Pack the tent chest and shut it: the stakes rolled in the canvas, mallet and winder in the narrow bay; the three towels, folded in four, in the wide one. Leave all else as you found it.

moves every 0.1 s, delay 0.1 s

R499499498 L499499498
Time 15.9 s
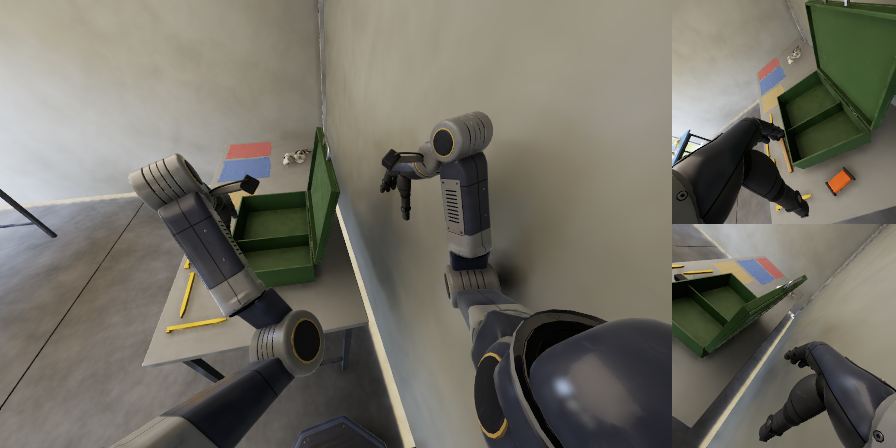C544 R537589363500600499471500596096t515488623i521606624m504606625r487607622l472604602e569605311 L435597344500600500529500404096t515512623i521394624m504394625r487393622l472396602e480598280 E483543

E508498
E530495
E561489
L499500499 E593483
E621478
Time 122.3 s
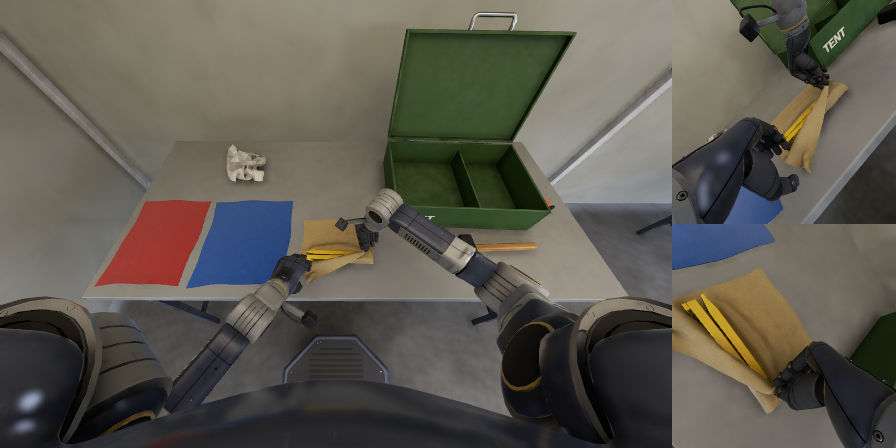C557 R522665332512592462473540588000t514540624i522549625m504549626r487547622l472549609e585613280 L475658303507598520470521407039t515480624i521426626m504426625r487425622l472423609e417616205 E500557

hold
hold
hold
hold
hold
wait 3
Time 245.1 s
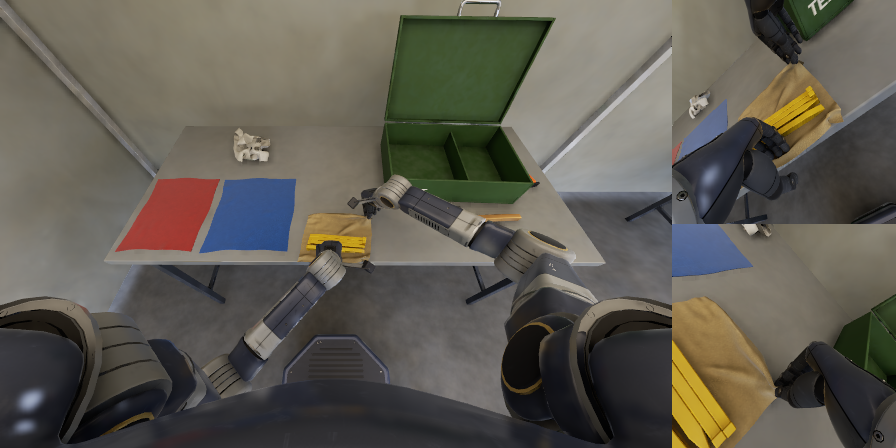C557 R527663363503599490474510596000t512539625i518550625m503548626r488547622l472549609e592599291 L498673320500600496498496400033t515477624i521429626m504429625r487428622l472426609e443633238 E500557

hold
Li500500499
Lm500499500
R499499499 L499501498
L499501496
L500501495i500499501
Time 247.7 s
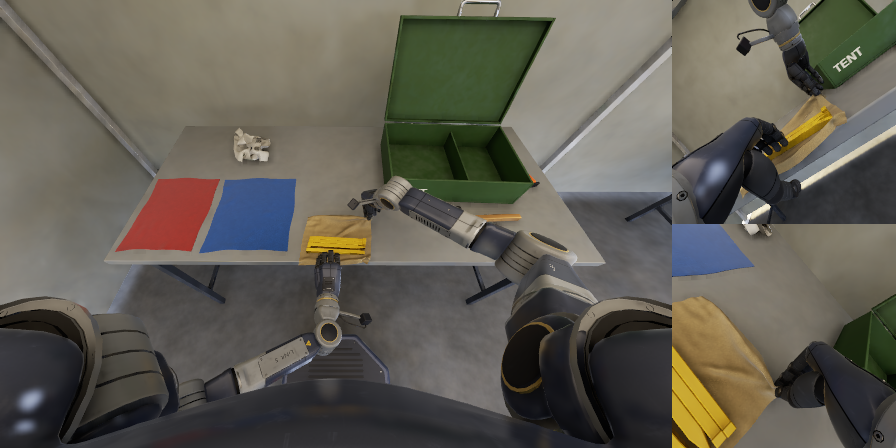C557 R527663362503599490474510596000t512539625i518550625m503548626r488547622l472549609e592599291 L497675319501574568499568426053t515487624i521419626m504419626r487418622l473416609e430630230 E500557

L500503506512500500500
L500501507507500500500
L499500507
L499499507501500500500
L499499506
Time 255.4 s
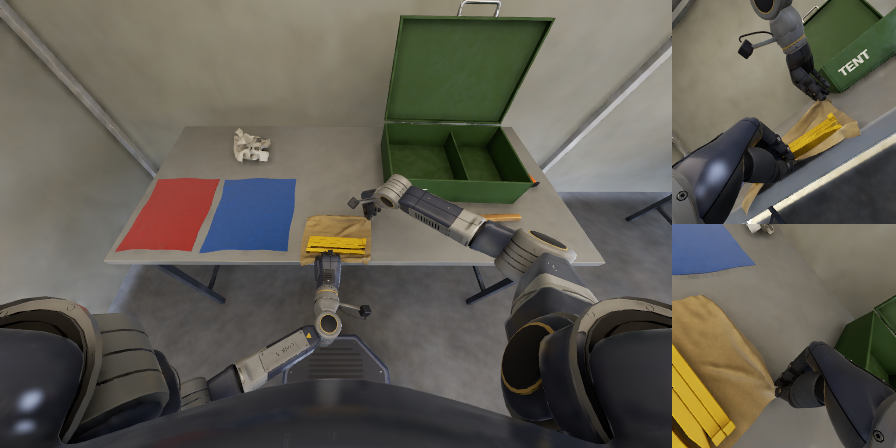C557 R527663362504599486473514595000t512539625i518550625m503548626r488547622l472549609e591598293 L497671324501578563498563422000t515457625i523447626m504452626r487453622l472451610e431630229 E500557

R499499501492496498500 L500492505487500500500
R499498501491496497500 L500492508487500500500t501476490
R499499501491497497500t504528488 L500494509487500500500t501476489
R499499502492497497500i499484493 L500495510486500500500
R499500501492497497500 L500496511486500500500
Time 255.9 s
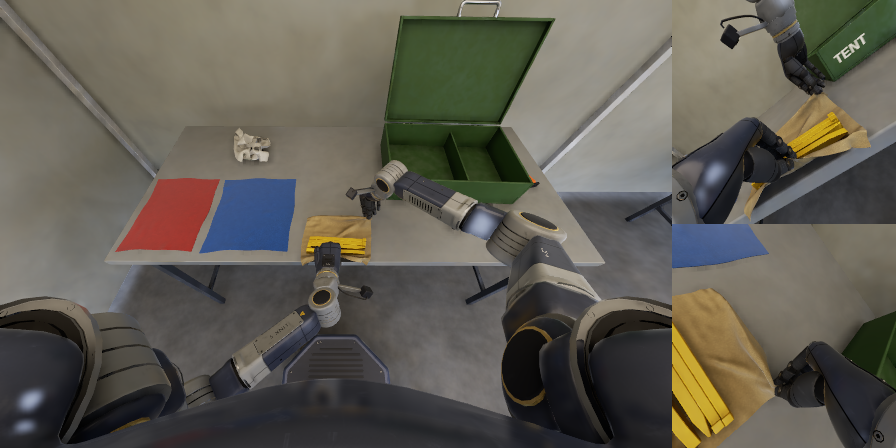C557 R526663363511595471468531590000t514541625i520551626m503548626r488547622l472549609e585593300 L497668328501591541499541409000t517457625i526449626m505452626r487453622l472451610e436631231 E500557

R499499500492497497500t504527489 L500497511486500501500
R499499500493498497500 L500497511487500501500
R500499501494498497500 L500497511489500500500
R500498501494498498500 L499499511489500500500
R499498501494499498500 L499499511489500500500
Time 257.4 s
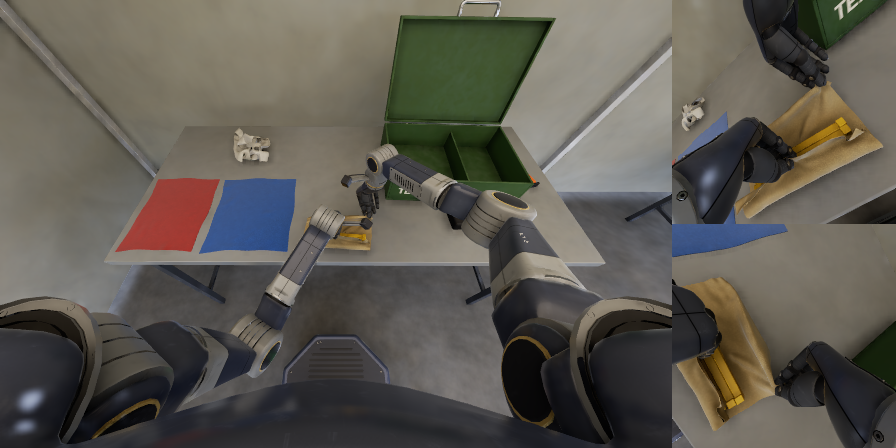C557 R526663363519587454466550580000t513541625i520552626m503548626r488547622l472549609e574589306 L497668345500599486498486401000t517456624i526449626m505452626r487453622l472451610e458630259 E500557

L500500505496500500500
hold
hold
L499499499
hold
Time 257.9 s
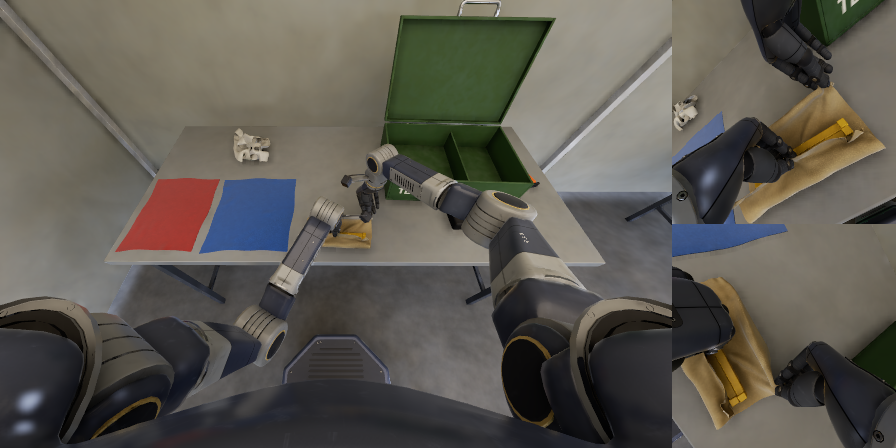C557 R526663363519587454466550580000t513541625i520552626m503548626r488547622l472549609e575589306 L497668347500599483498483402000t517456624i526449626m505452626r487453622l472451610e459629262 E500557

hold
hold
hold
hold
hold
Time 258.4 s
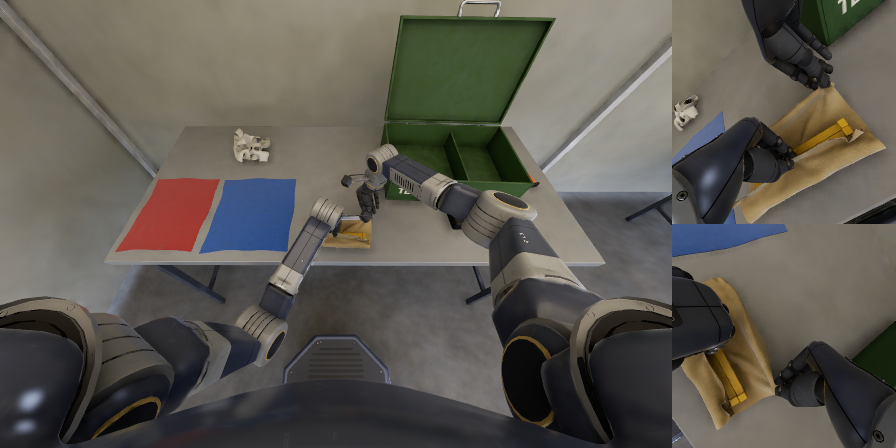C557 R526663363519587454466550580000t513541625i520552626m503548626r488547622l472549609e575589306 L497668347500599483498483402000t517456624i526449626m505452626r487453622l472451610e459629262 E500557

hold
hold
hold
hold
hold
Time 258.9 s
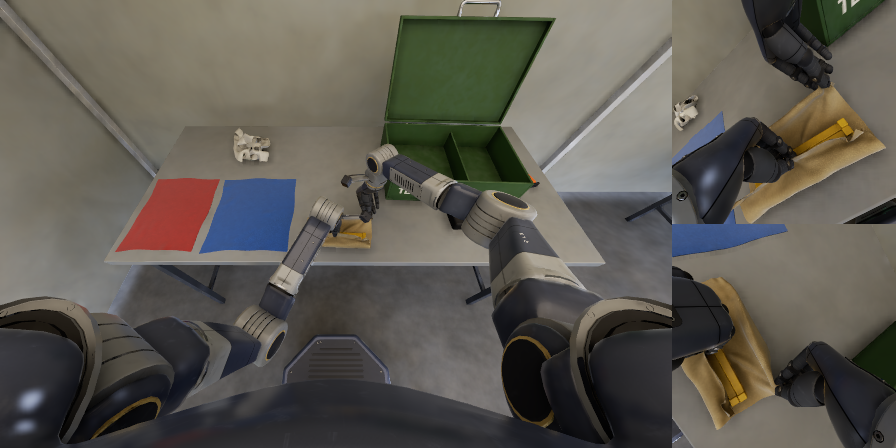C557 R526663363519587454466550580000t513541625i520552626m503548626r488547622l472549609e575589306 L497668347500599483498483402000t517456624i526449626m505452626r487453622l472451610e459629262 E500557

L500501500504500500500
L500502500509500500500
L500502499512500500500
L499502500513500499500
L500501500511500499500
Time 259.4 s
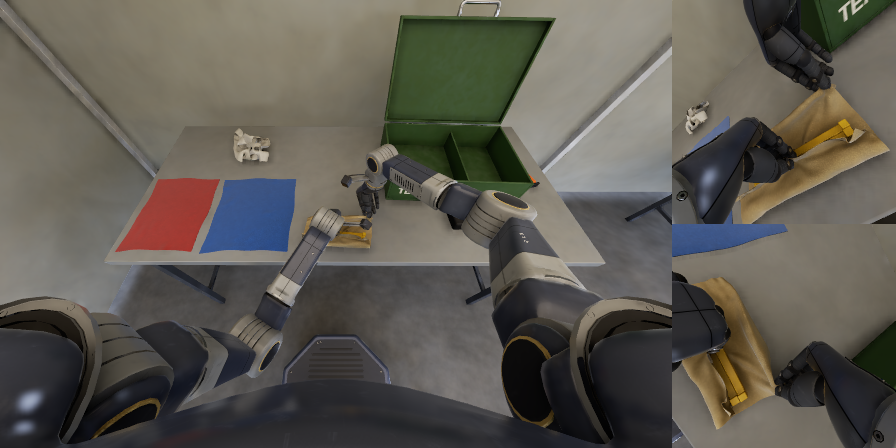C557 R526663363519587454466550580000t513541625i520552626m503548626r488547622l472549609e575589306 L497669347500600496498496400000t516456624i526449626m505452626r487453622l472451610e457630258 E500557

L500500501507500500500t502478490
R500500500500499499500 L500500502505500500500t501485493i494510496m499504497r500498500l500497500
R500500500499499499500 L500500502504500500500t500495498i495505498m499499499r500496500l499495500
R499499500498499499500 L499499501504500500500t499511500i497493499m499489499r500490500l500488500
R499499500 L499499501504500500500t500504501i498498500m500495500r500495500l500496500
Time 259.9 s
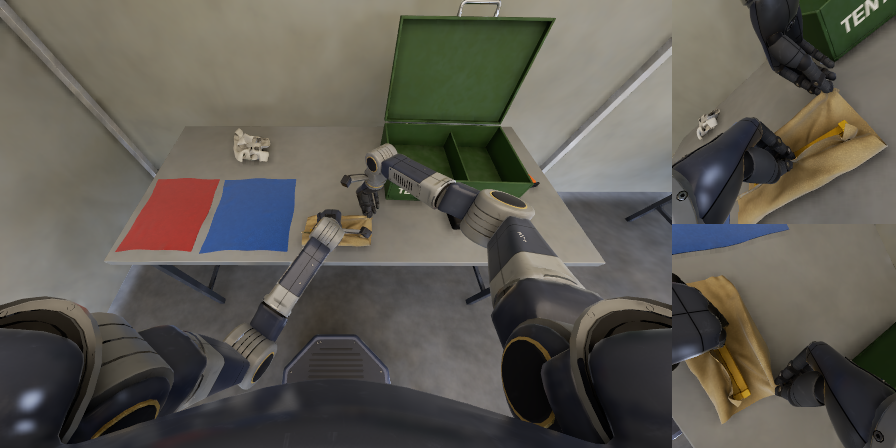C557 R526663363521586453466552579000t513541625i520552626m503548626r488547622l472549609e573588307 L497669349500600509498509400000t514457624i523447626m504449625r487448622l472446610e454632253 E500557

R499499500499498499500 L499499502t501513501i498490499m501487500r500489500l501492500
R500499501498498499500 L500499503502500500500t501505500i499495499m500495500r500496500l501497500
R500499501498499499500 L500500503t501513499i499489499m500489500r500489500l501489500
R499500501498499499500 L500500503t500506499i500497500m500498500r500497500l500496500
R499500501497498499500 L499499504t500510499i500494500m500495500r500493500l500493500
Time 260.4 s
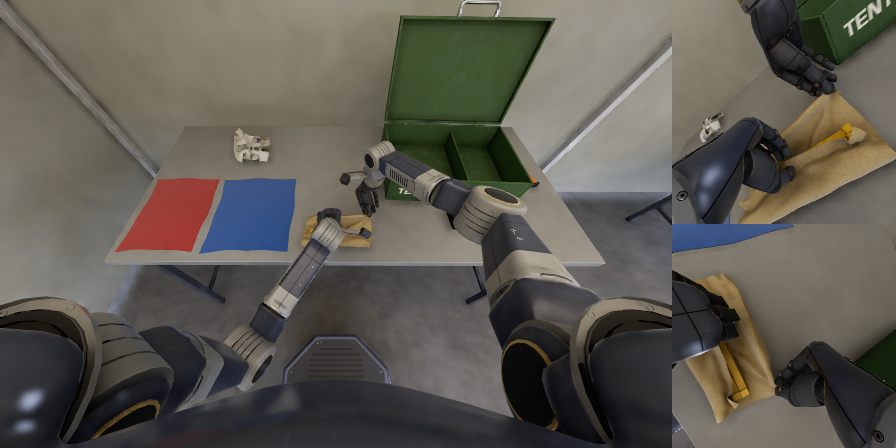C557 R526663364523584451465554576000t513541625i520552626m503548626r488547622l472549609e570588308 L498669351500599512497512401017t515469624i521437625m504437625r487437622l473435610e454632253 E500557

R499499501497497499500 L499499505t500508500i500497500m500497500
R499499501498498499500 L499500505t500505500
R500499501498499499500 L500499505t500501501i500497501m500497500r500497500l500497500
R500499500499499499500 L500496504499500500500
L500493504498500500500t500500501i500497500m500497500r500497500l500496500
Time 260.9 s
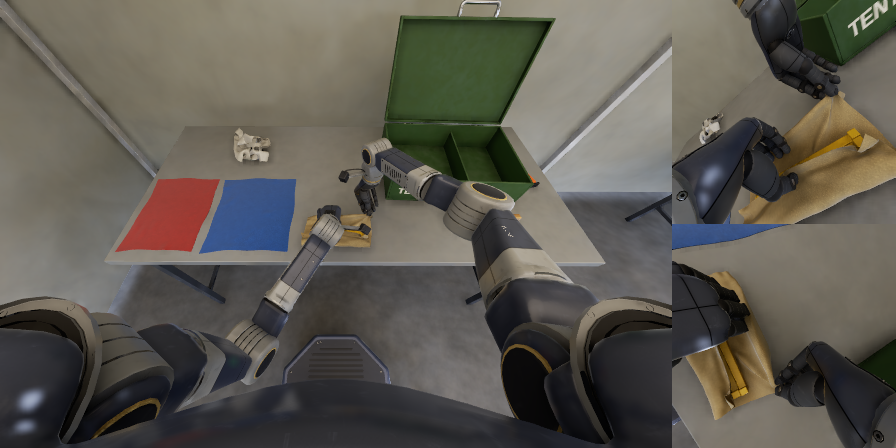C557 R526663365526581448463559572000t513541625i520552626m503548626r488547622l472549609e565587310 L497669354500599511498511401030t515477624i521432626m504432625r487431622l472430610e455631256 E500557

L499490504496500500500
L497489504494500500500t500502500i500496500m500496500r500496500l500496500
R501499499500499500500 L492488505490500500500e512494517
R501498499500498500500 L488489505488500500500t500503500i500496500m500496500r500496500l500497499
R501498498500498500500 L488491503488500500500
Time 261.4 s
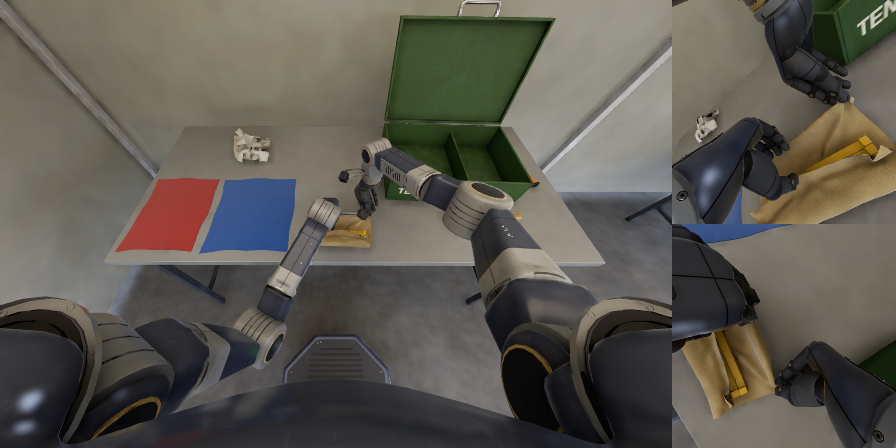C557 R527663365527581448462559572000t513541625i520552626m503548626r488547622l472549609e565586310 L495663357500600497498497400037t515479624i521427626m504427625r487426622l472425610e460628263 E500557

R501498498500498500500 L488493502489500500500l500498500
L493495501493500500500
hold
hold
hold
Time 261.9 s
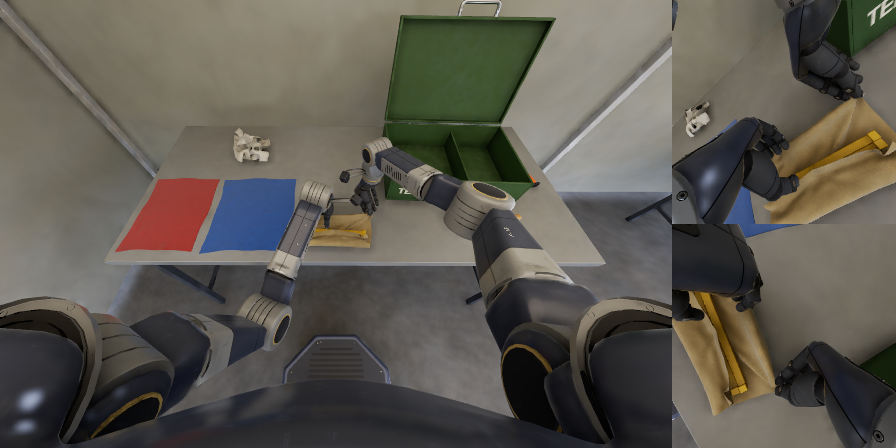C557 R527662365528581449461559571000t513541625i520552626m503548626r488547622l472549609e565586310 L491661357500599486498486401040t515481625i521426625m504425625r487425622l472423609e461626268 E500557

hold
R500498498502501501500 L495495499500502500500t500501500i500499500
R500496496504502502500 L490490499499505501500t500502500i500498500m500499500r500499500l500499500
R501494494506503502500 L487486499499506500500
R500494492507503503500e524501492 L485484499498507500500m500498500r500498500l500498500
R500494491508503504500e526501490 L485486499497507500500i500499500
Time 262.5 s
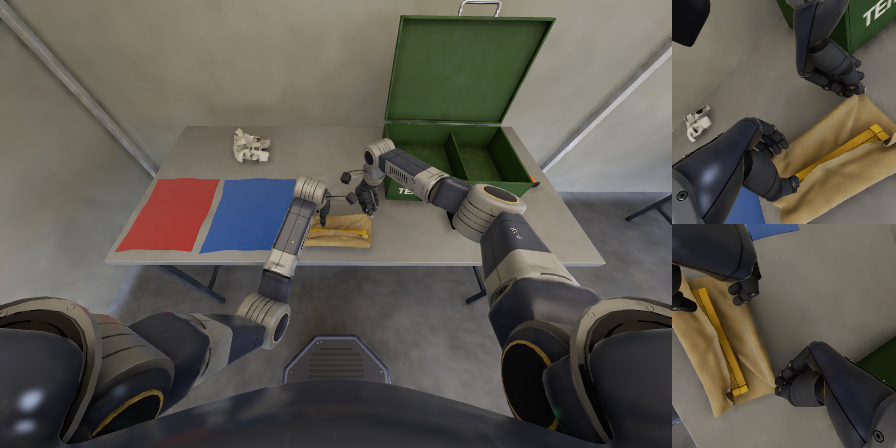C557 R527661364524585453462553576000t513541625i520552626m503548626r488547622l472549609e574587307 L487657357499599485491485402043t515482625i521424625m504425625r487424622l472422610e460626269 E500557

R501494490509503505500 L485487500497506500500t500501500
R501495487510503505500 L485487501497506501500
R500495484511503505500 L485488501496506501500t500501500i500499500m500499500l500499500
R500495483512504505500 L486489501495506501500
R500496482512504506500 L489491501494504501500
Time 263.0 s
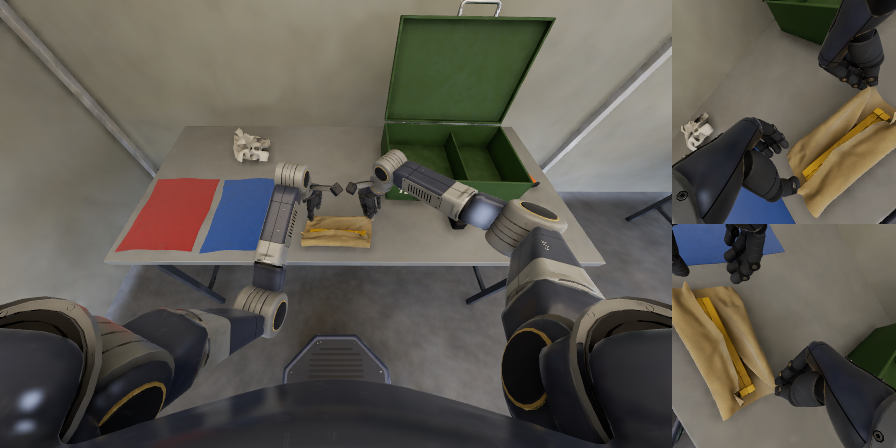C557 R527658358514594470463533587000t513541625i520552626m503548626r488547622l472549609e590591297 L479650357496598478479478405045t515483625i521423625m504423625r487423622l472420610e459624275 E500557

R500498482513503506500 L494493501494502502500
R500500482513502505500 L499494501494501502500
R500502481513502505500e515515471 L501494501493499502500
R500504482513502505500 L503495502492498502500
R499504484511501504500 L504497501493497502500
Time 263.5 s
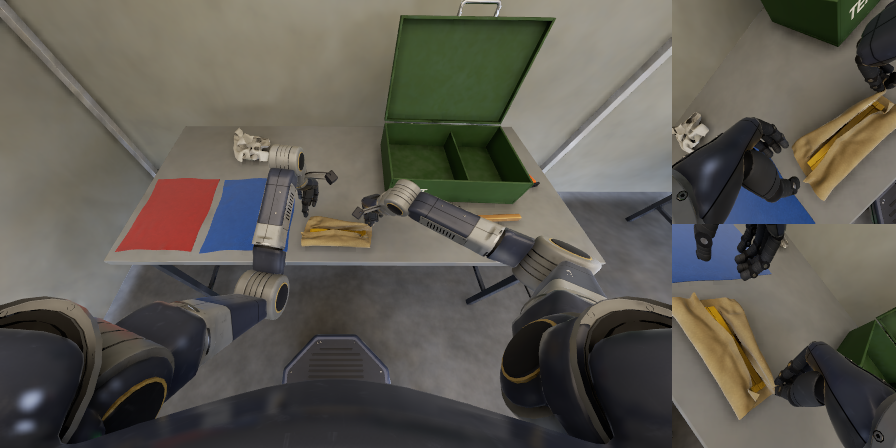C557 R527659350502600494465507594000t513541625i520552626m503548626r488547622l472549609e600600281 L477647358492594466478465409046t515483625i521423625m504423625r487423622l472420610e461619283 E500557

R499504486510501503500 L506498500494497501500
R499504488508500503500 L512499500495495501500
R499504490507500503500 L517500500495494501500
R499504492506500502500 L518501500496494501500
R499503494504500501500 L515501499497494500500
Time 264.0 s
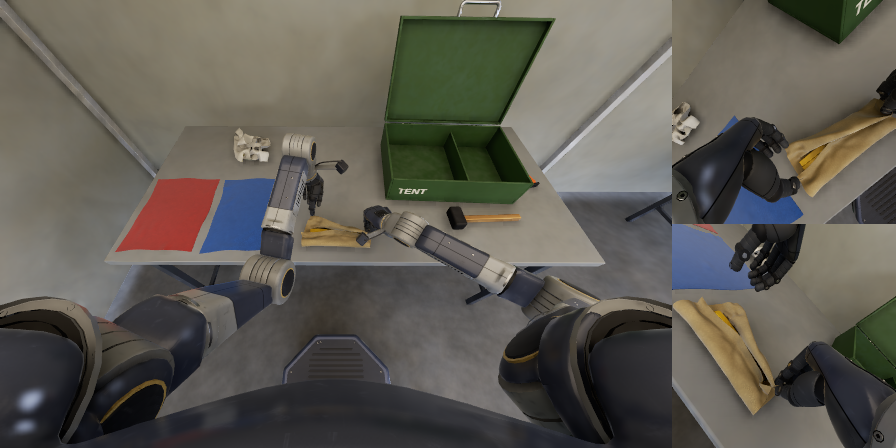C557 R526661344496599511467489594000t513541625i520552626m503548626r488547622l472549609e601608267 L483647358493589455487454412046t515483625i521423625m504422625r487423622l472420610e465614288 E500557

L509500499
hold
hold
hold
hold
R500501497501500500500
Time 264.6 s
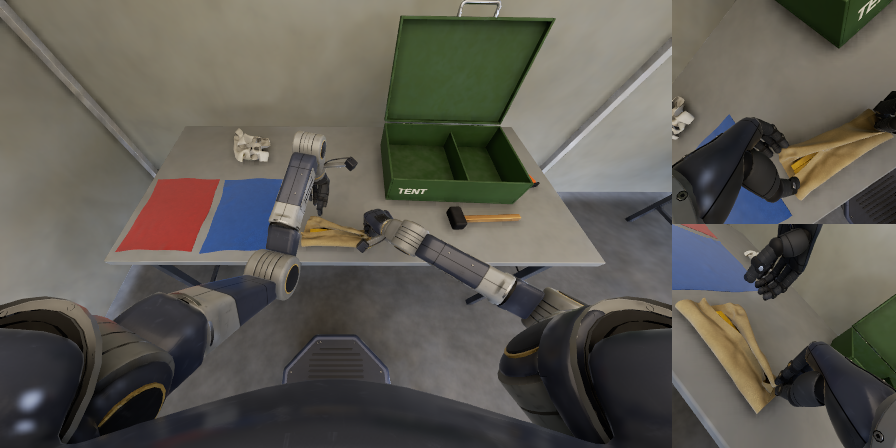C557 R526662343496599513467486593000t513541625i520552626m503548626r488547622l472549609e601609265 L487647358495588453490453412046t515483625i521423625m504422625r487423622l472420610e466613288 E500557

R500502495
R499503494501500501500
R499504493
R500505493502500500500
R500504494502500500500
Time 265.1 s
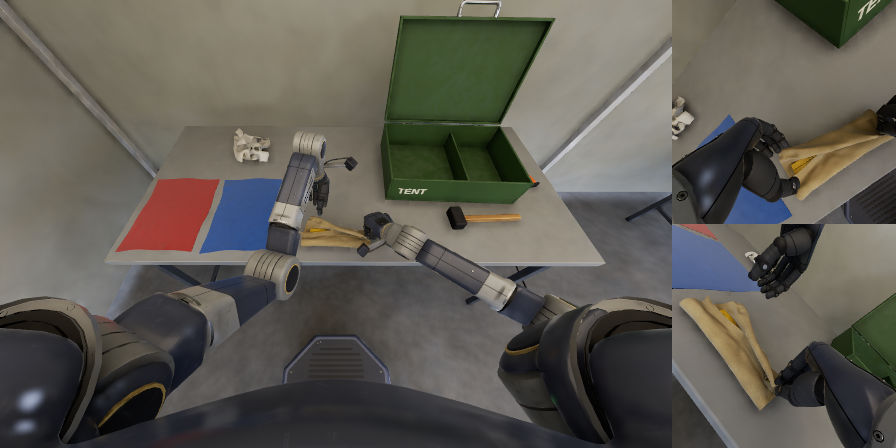C557 R526663341495599514467485593000t513541625i520552626m503548626r488547622l472549609e601611262 L487647358495588453490453412046t515483625i521423625m504422625r487423622l472420610e466613288 E500557

R499504494501500501500
R499503495
R500501497
hold
hold
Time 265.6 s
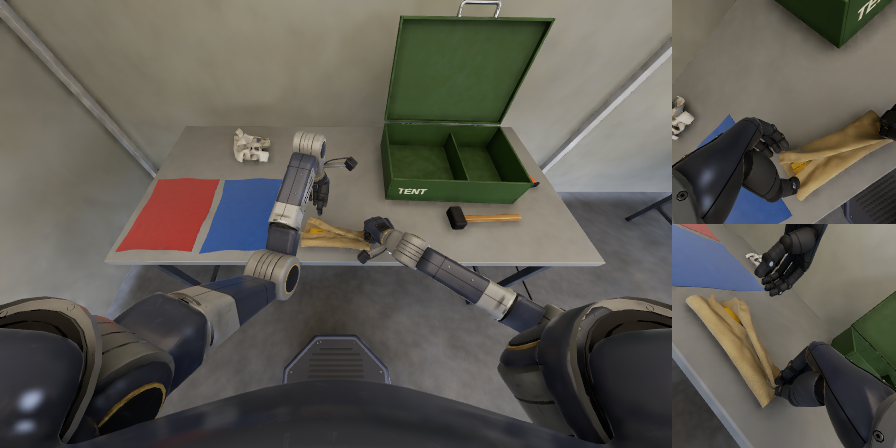C557 R526665339494599516467483593000t513541625i520552626m503548626r488547622l472549609e601612258 L487647358495588453490453412046t515483625i521423625m504422625r487423622l472420610e466613288 E500557

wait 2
R499500498 B501500500
R499500496 B503499500
R498499494 B505499500
R498499493 B506498500
R497500491 B508498500
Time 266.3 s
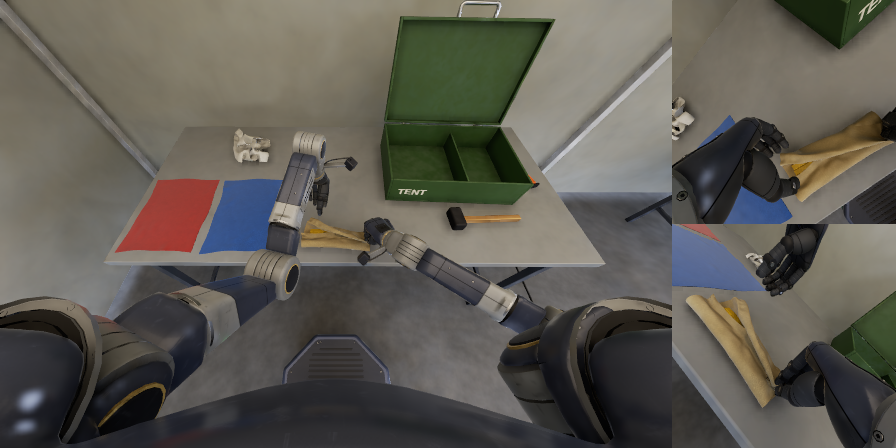C557 R526665338494599516467483593000t513541625i520552626m503548626r488547622l472549609e601612258 L487647358495588453490453412046t515483625i521423625m504422625r487423622l472420610e466613289 E500557

R496500489 B510497500
R496500488e501501496 B511497500
R497499488 B512496500
R496499486 B514496500
R496499485 B515496500
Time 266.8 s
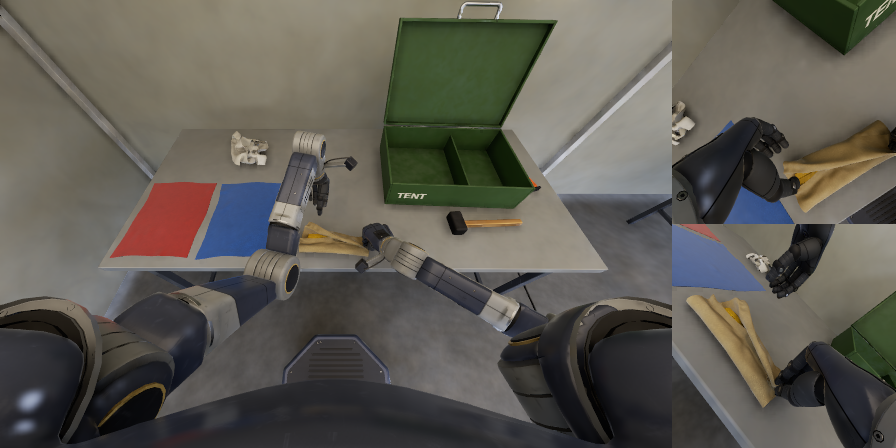C557 R524665332494599516467483593000t513541625i520552626m503548626r488547622l472549609e601613254 L487647358495588453490453412046t515483625i521423625m504422625r487423622l472420610e466613290 E500557

R495500485 B515496500
R495500484 L499500499 B515496500
R495499483 B515496500
R495499484 B515496500
R495500485 B515496500
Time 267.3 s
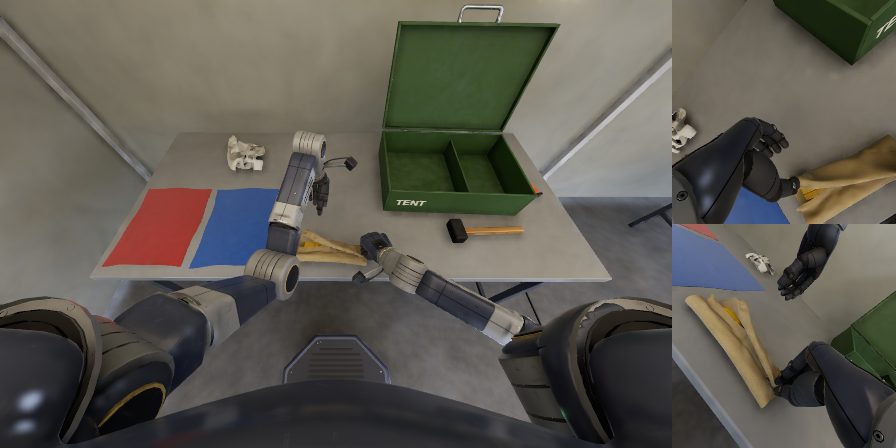C557 R522665325494598516467483593000t513541625i520552626m503548626r488547622l472549609e601614249 L487647358495588453490453412046t515483625i521423625m504422625r487423622l472420610e466613289 E500557

R496500485 B515496500
R496500486 B514496501
R496500487 B512497501
R496499488 B511497500
R496499489 B510497499
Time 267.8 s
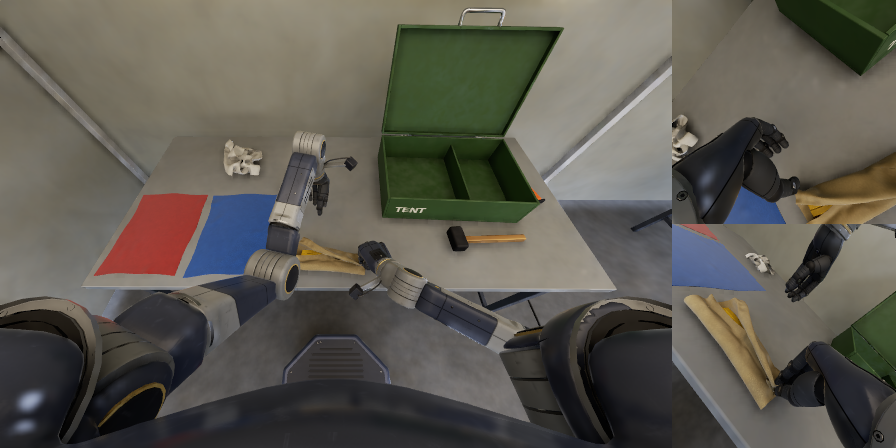C557 R520665317494599516467483593000t513541625i520552626m503548626r488547622l472549609e601614245 L487647358495588453490453412046t515483625i521423625m504422625r487423622l472420610e466613289 E500557

R497500491 B508498500
R498500493 B506499500
R498499494 B505499500
hold
hold
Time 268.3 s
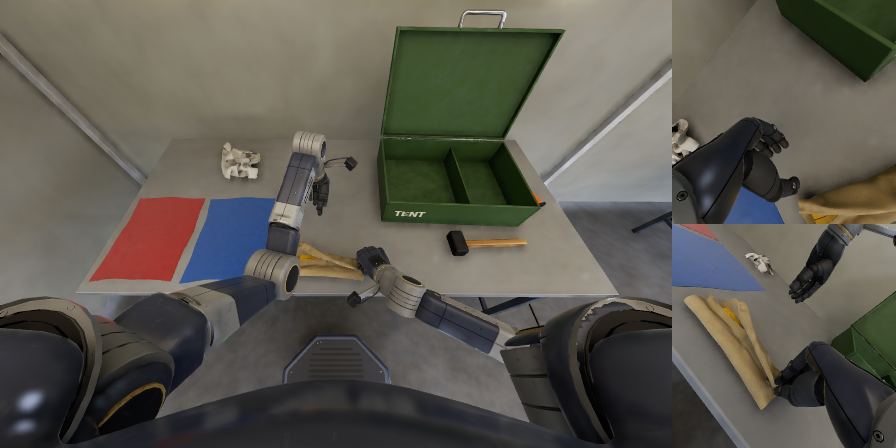C557 R519665313494599516467483593000t513541625i520552626m503548626r488547622l472549609e601614244 L487647358495588453490453412046t515483625i521423625m504422625r487423622l472420610e466613289 E500557

hold
L502505490497501500500t500499500i500501500m500501500
L505511482494503501500i500500501m501500500r500502500l500502500
L507516476491504502500t501493499i500503500m500502500
L508518474490504502500t500498500m500503500
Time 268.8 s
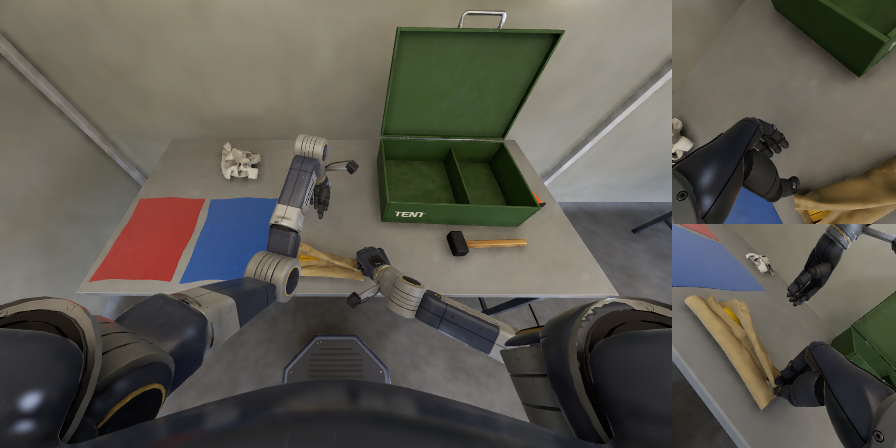C557 R519665313494599516467483593000t513541625i520552626m503548626r488547622l472549609e601614244 L488650353493585448488448416045t515483625i521423626m504423625r487424622l472421610e467614287 E500557

L507519475491504501500t500493499i500504499l500502500
L506517479492504501500t500502500i500501500
L506516483493504501500
L506516486494504501500
L505516488495504501500
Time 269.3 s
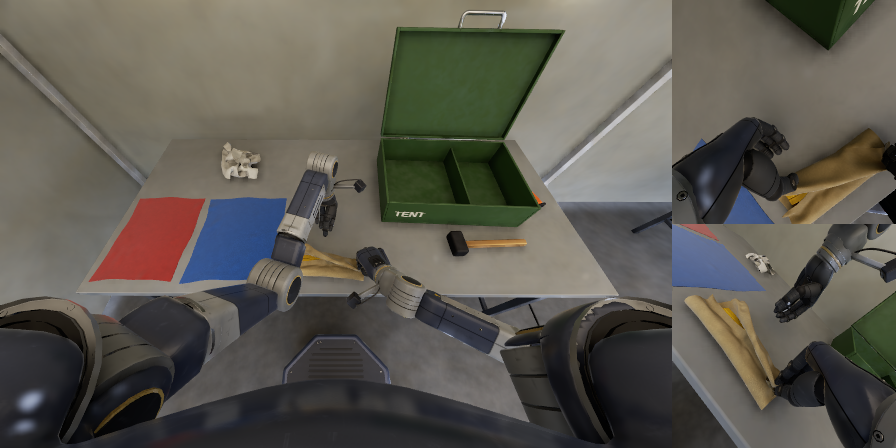C557 R519665313494599516467483593000t513541625i520552626m503548626r488547622l472549609e601614244 L492659342486576436484435426039t515480624i521426625m504426625r487425622l472423610e468616284 E500557

L505514490496503501500
L504511492497502501500
L502508494498502501500
L501504497
hold
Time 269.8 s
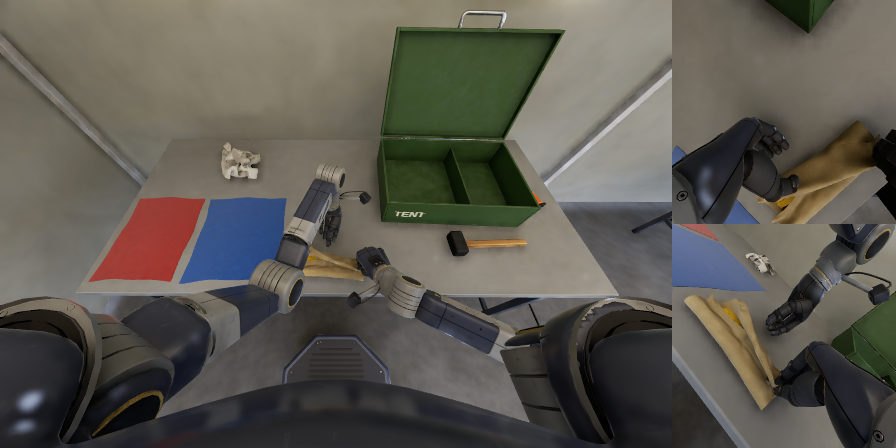C557 R519665313494599516467483593000t513541625i520552626m503548626r488547622l472549609e601614244 L494666337481571432482429432040t515481624i521426625m504426625r487425622l472423610e468616284 E500557

hold
L499499499
Lt500501500i500499500m500499500r500499500l500499500
R500496501 L500499500499501500500
R500492503 L501498502t500503500i500497500m500497500r500498500l500497500
R500490505 L503497503499501500500
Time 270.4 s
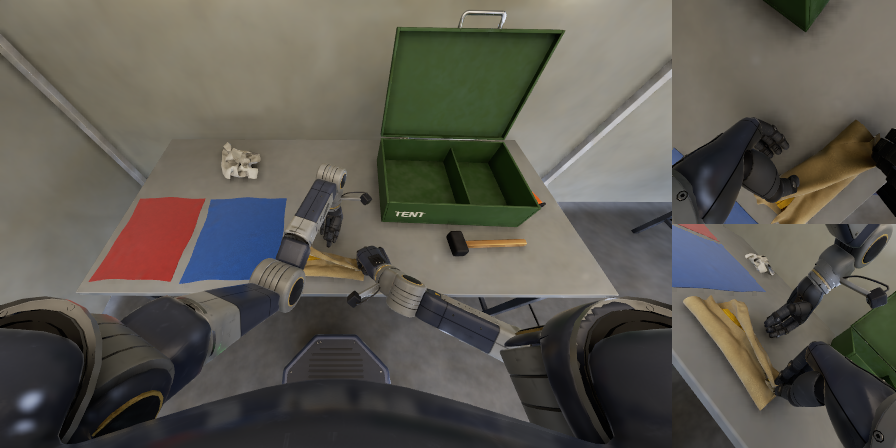C557 R519664314494599516467483593000t513541625i520552626m503548626r488547622l472549609e601614245 L495665338481570432481429432042t515482624i521425625m504425625r487424622l472422610e469615285 E500557

R500490507 L503498502498502500500t500503500i500497500m500497500r500497500l500497500
R500490508 L503498501498502501500i500498500m500498500
R500491509 L503499500498502501500t500503500i500497500m500497500r500497500l500497500
R500493510 L504499497498502500500
R500494511 L504500495498502500500t500503500i500497500m500497500r501497500l500497500
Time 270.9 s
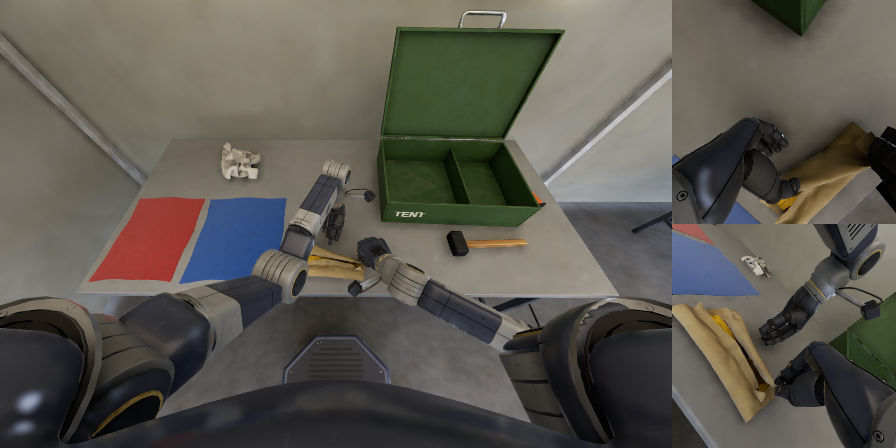C557 R520659319494599516467483593000t513541625i520552626m503548626r488547622l472549609e601614248 L497665338477567430479426436050t515486624i521421625m504420625r487420622l472418610e471612288 E500557

R500495511501500500500 L503500493498503501500
R500496511 L503499492498503501500t500502500i500498500m500498500r500498500l501498500
R500497510 L503499493
R500497508 L502500494499501500500
L500500496499501500500
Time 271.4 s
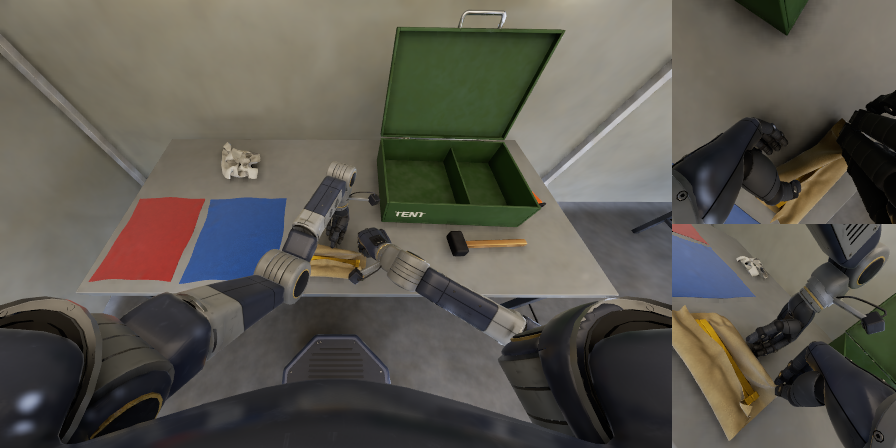C557 R520657325494598516467482593000t513541625i520552626m503548626r488547622l472549609e599615251 L499665335474565429478424439055t515488624i521418625m504418625r487418622l473415610e472612287 E500557

hold
hold
hold
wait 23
R500500499504499501500 L503500496499502500500t500502500i500498500m500498500r500498500l500498500
R501500498509497503500 L506500494498503501500t500504500i500496500m500496500r500496500l500497500
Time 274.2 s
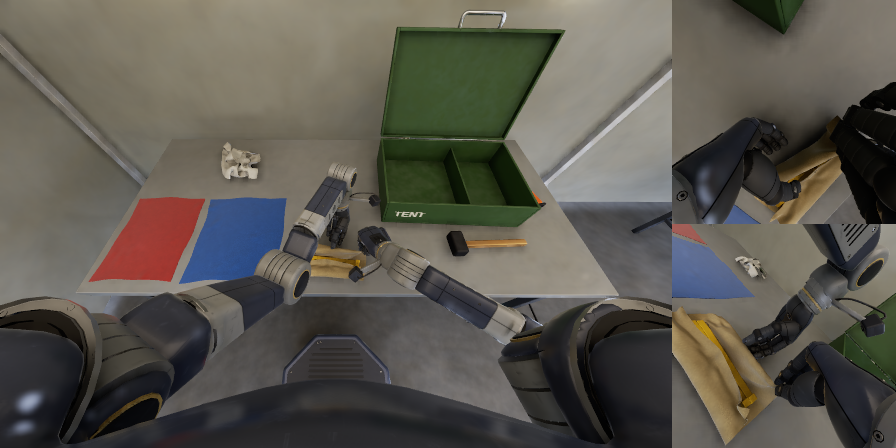C557 R520657326493598519466480592000t513541625i520552626m503548626r488547622l472549609e600615250 L499665335473564428477423440056t515488624i521418625m504418625r487417622l473415610e472612287 E500557

R501500497511496504500 L507500493498504501500
R500500497511496505500 L506500492499504501500t500503500l500498500
R499500497508497504500 L505500491499503500500i500499500
R499500497505498502500 L502500490r500499500
L500500490l500499500
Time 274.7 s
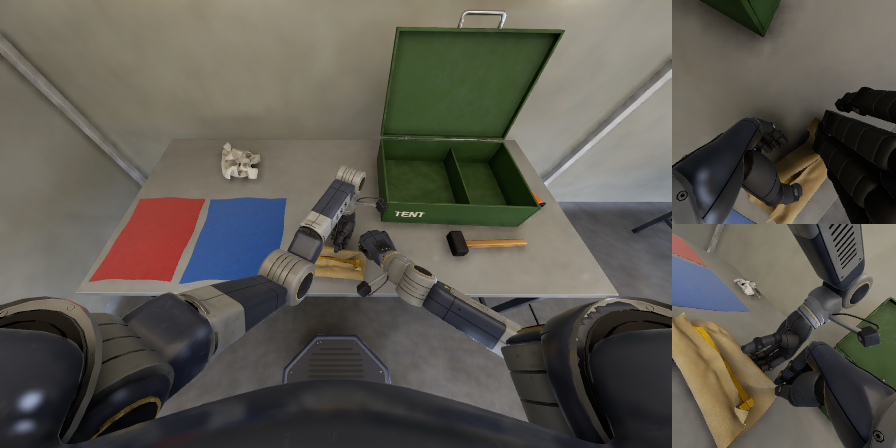C557 R520657325485593534463463585000t513541625i520552626m503548626r488547622l472549609e602613240 L502665331468562428475421444063t515492624i521414625m504414625r487414622l473412610e473612286 E500557

R499500499 L499500490500500500500
L498500491
L498499492
L497499492
L497499492
